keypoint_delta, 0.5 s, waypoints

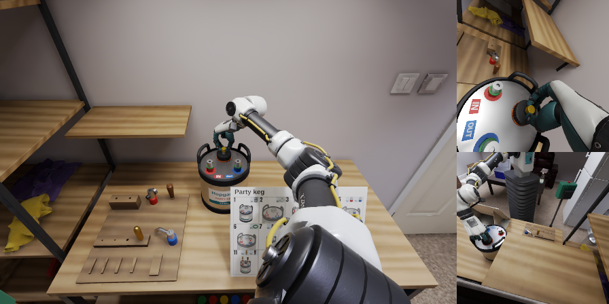R -16 533 700, 1 100 0, -86 1 51, 13, tips 14 34 123, 24 61 125, 6 62 124, -10 40 62, -21 39 56. Base. Head -56 38. Camera 772, 0 62 79, 100 0 0

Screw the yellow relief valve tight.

R498500498478500497522500503t503505499i499495499m500498499r499501497l500502497 B500499500
